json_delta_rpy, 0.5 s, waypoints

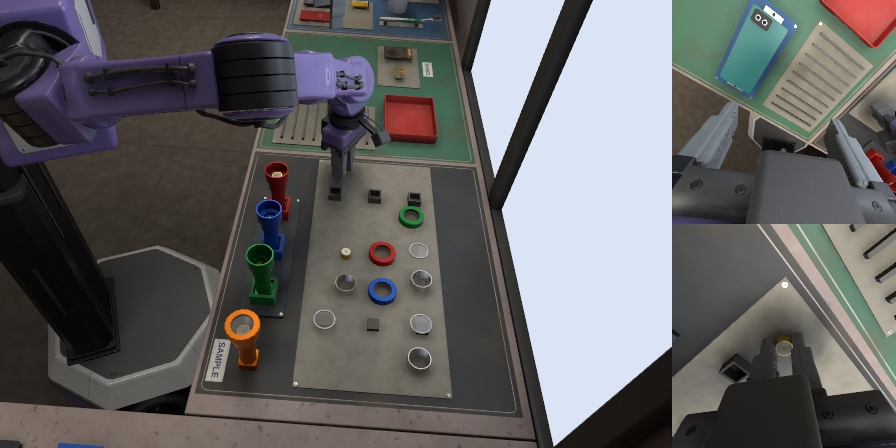R 530 -170 20, 1 0 -100, 80 60 1, 19. L 581 82 230, 0 0 -100, 0 -100 0, 94. Base. Camera 224 -873 722, 26 60 -75, 94 -35 4

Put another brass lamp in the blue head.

{"right": {"position": {"x": -11.7, "y": -9.4, "z": 75.8}, "grip": 0.16}, "left": {"position": {"x": 0.2, "y": 0.1, "z": 0.1}}, "base": {"forward": -0.1, "left": 0.0, "turn_left": 0.0}}
